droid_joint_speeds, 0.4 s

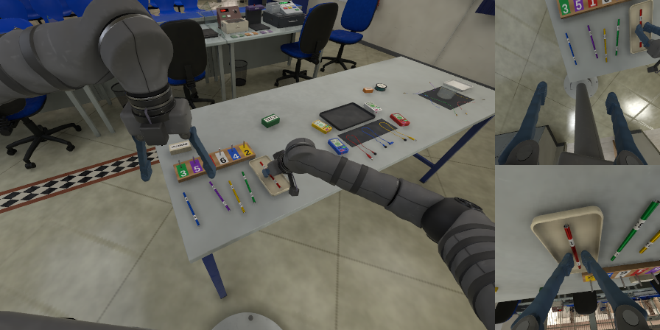R joints 59 27 -76 94 64 -72 -125, 626 -25 24, 47 30 -83, -54 84 0, 17. L joints 102 50 -81 129 -115 123 -133, 373 183 291, 0 0 -100, 16 -99 0, 124. Camera 99 8 626, 68 7 -73, 10 -100 0

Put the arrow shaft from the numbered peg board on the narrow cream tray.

[0.08, 0.04, 0.02, 0.11, 0.11, -0.12, 0.07, 0.87, 0.00, 0.00, 0.00, 0.00, 0.00, 0.00, 0.00, 0.00]
